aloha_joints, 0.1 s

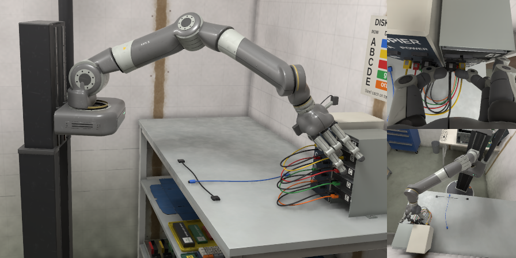R joints 1 60 -44 65 60 65 -7, 856 -239 178, 57 15 -81, 29 -96 3, 16, tips 0 -22 159, 30 105 172, 0 17 160, -30 95 176. Torso joints 773. Base. Camera 432 -1662 613, 0 97 -26, 100 2 5
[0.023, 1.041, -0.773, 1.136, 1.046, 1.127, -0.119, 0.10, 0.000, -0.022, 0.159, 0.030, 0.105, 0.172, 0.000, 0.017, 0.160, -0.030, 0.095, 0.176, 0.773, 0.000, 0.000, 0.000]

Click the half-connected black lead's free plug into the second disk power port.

[0.026, 1.050, -0.771, 1.121, 1.047, 1.130, -0.113, 0.01, 0.000, -0.021, 0.159, 0.030, 0.106, 0.172, 0.000, 0.016, 0.160, -0.030, 0.095, 0.176, 0.773, 0.000, 0.000, 0.000]
